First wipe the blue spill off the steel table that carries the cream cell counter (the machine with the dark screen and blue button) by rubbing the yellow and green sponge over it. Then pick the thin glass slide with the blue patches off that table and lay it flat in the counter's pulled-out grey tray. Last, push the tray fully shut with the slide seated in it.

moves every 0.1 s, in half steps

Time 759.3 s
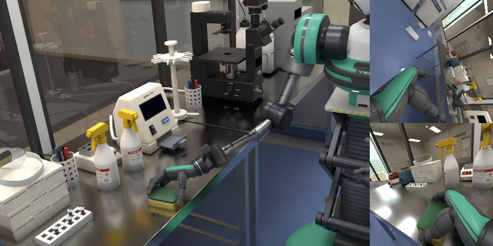C524 R467681524456559432411479541085t516496624i521594626m504597625r488596622l472597606e572653604 L604633483419513558550463578096t515512623i521394624m504394625r487393622l472396602e714651528

Rt499507500i500496500m500495500r500495500l500499500
Rt499505501i500499500m500499500r500495500l501497501
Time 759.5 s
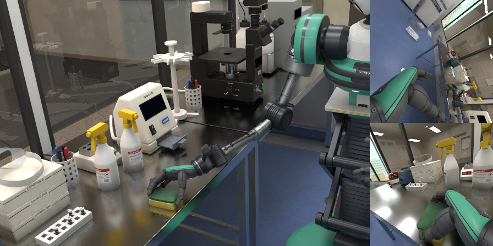C524 R467681524455559432411479541082t516497624i521593625m504595625r488594621l472595607e572653604 L604633483419513558550463578096t515512623i521394624m504394625r487393622l472396602e714651528

Rt499512501i500495500m500498500r500495500l501496502
Rt499519501i500492500m500495500r500494500l500496502
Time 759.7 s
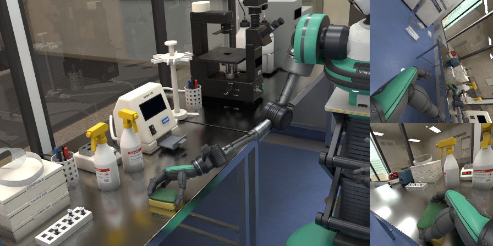C524 R467681524455559433411479541079t516500624i521591626m504595625r488593621l473592608e572653604 L604633483419513558550463578096t515512623i521394624m504394625r487393622l472396602e714651528

Rt500522501i500491501m500494500
Rt499518500i500492500m500494500r500495500l500497501
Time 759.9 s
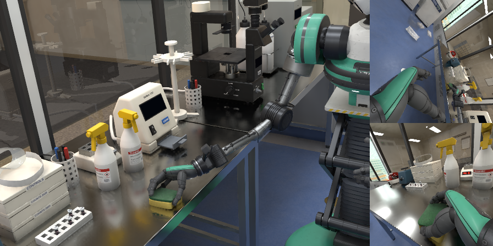C524 R467681524455559432411479541066t517508625i521585626m504593625r487591621l472591609e572653604 L604633483419513558550463578096t515512623i521394624m504394625r487393622l472396602e714651528

Rt499511499i500496500m500494500r500493500l500496501
Rt498505499i500499499r500493500l500496500
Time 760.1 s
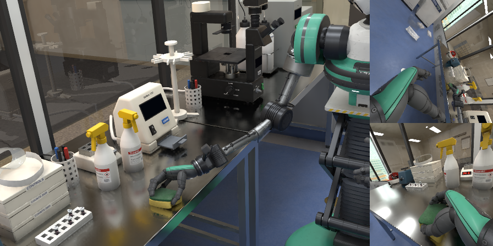C524 R467681524455559433411479541062t518510625i521583626m504591625r487589621l472588610e572653604 L604633483419513558550463578096t515512623i521394624m504394625r487393622l472396602e714651528

Ri500500499m500495500r500492500l500495500
Rt498504500m500495500r500492500l500501500
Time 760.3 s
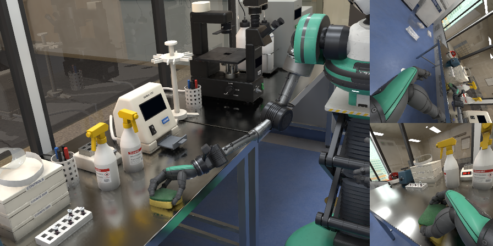C524 R467681524455559433411479541064t518508625i521583625m504590625r487587621l473585610e572653604 L604633483419513558550463578096t515512623i521394624m504394625r487393622l472396602e714651528

Rt498504500l500505499
Rt498504500i500501501
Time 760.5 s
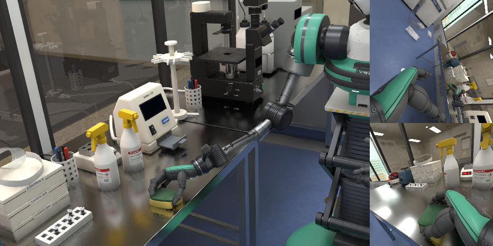C524 R467681524455559433411479541065t518506625i521583625m504589625r487585622l473588609e572653604 L604633483419513558550463578096t515512623i521394624m504394625r487393622l472396602e714651528

Rt498503500m500497500r500499500
hold
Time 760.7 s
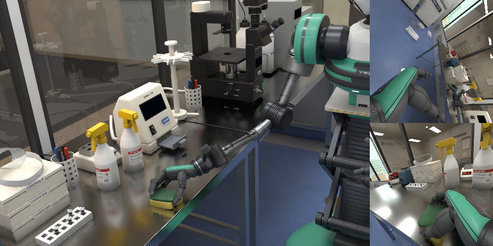C524 R467681524455559433411479541067t517505625i521584626m504589625r487586622l473589609e572653604 L604633483419513558550463578096t515512623i521394624m504394625r487393622l472396602e714651528

R501490511500502500500i500501500
R505474525t498505500m500498500r501500500e501506527
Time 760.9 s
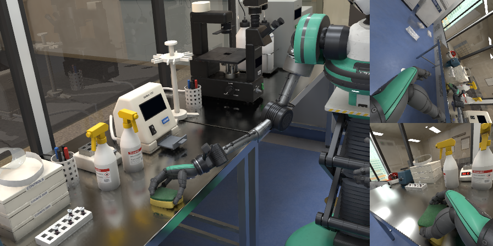C524 R467680525455559433411479541067t517504624i521584626m504588625r487587622l473589609e573653604 L604633483419513558550463578096t515512623i521394624m504394625r487393622l472396602e714651528

R507464549500504500500t498505500e507510549
R511466572500506500500e516512565
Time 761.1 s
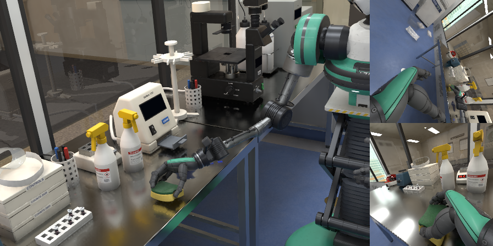C524 R468676531454559434412479543068t517504624i521585626m504588626r488588622l473589609e573654609 L604633483419513558550463578096t515512623i521394624m504394625r487393622l472396602e714651528

R515478592500508500500r499500500e526512575
R517488603498508501500t498505500e532510581
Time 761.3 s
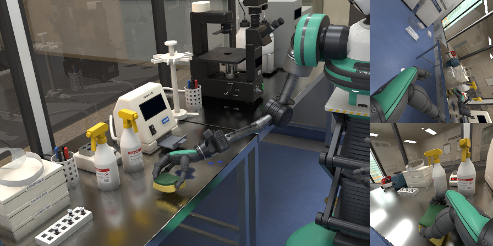C524 R470674541452559435413479545068t517504624i521585626m504588626r487589622l473589609e576655617 L604633483419513558550463578096t515512623i521394624m504394625r487393622l472396602e714651528

R518498609498508501500e536508581
R518502609500508500500r501500500e540502579
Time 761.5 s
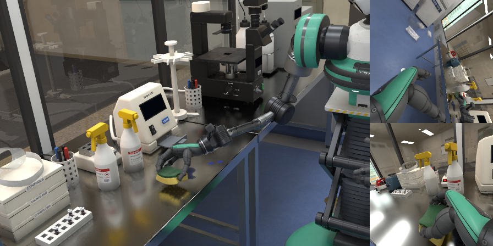C524 R472674553450559436415479548068t517504624i521585626m504588626r487590622l472589609e579656625 L604633483419513558550463578096t515512623i521394624m504394625r487393622l472396602e714651528

R518502609500510500500r501500500e539498574
R517502608500510500500
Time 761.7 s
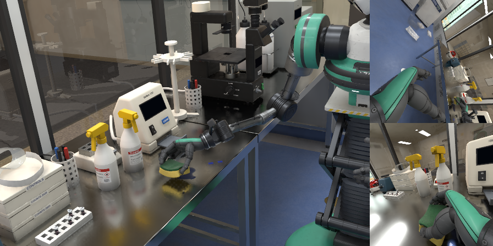C524 R474674564448559438416479551068t516504624i521585626m504589626r487591622l472590609e584656633 L604633483419513558550463578096t515512623i521394624m504394625r487393622l472396602e714651528

R515516597500506500500
R512532578500504500500r500501500
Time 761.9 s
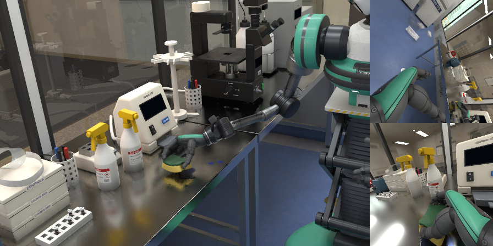C524 R475676574447559439417479552068t516504624i521585626m504589626r487591622l472590609e588655640 L604633483419513558550463578096t515512623i521394624m504394625r487393622l472396602e714651528

R509540557
R507538537
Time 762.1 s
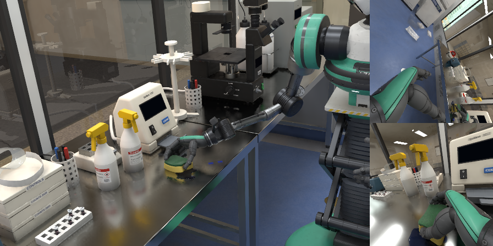C524 R476680579446559440418479553069t517504624i521585626m504589626r487592622l472590609e592655642 L604633483419513558550463578096t515512623i521394624m504394625r487393622l472396602e714651528

R503526521
R502516508t498505500
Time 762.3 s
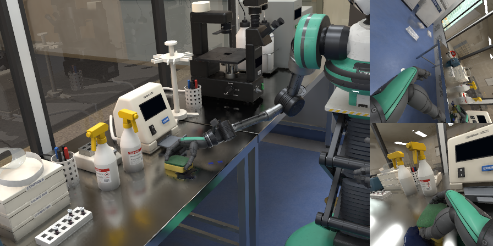C524 R476682580446559439418479552070t518503624i521585626m504590626r488592622l473590609e593655643 L604633483419513558550463578096t515512623i521394624m504394625r487393622l472396602e714651528

hold
hold
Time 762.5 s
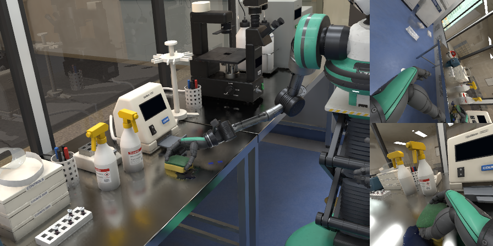C524 R476682580446559440418478553070t518503624i521585626m504590626r488592622l473590609e593655643 L604633483419513558550463578096t515512623i521394624m504394625r487393622l472396602e714651528

R503506501
R518504487e511500499
